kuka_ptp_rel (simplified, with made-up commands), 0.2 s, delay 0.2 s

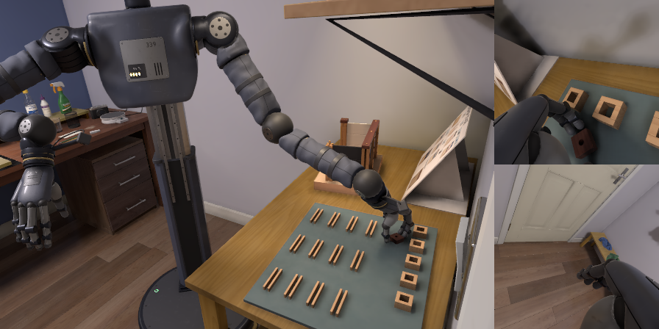R joints 55 58 -79 123 30 -71 73, 483 -208 253, 0 0 -100, 100 0 0, 96, tips 15 -12 123, 21 106 124, 4 106 125, -13 107 122, -28 104 102. L joints 22 23 30 45 -31 -66 83, 410 648 26, 0 0 -100, 31 -95 0, 44, tips 15 -17 124, 24 -76 126, 7 -76 125, -10 -40 66, -21 -39 59. Torso joints 852. Base. Camera 1176 178 664, -90 7 -42, 12 99 -9

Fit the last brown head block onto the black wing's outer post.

R: PTP_REL {A1 0.01, A2 -0.05, A3 0.00, A4 0.01, A5 -0.01, A6 -0.07, A7 0.01}
L: PTP_REL {A1 0.25, A2 0.09, A3 -0.28, A4 -0.71, A5 -0.43, A6 0.52, A7 0.39}
L: GRIP(32.2)
L: SET_thumb({thumb_x -0.1, thumb_y -1.2, thumb_z 0.0})
L: SET_index({index_x 0.0, index_y 2.0, index_z 0.5})
L: SET_middle({middle_x 0.0, middle_y 2.4, middle_z 0.0})
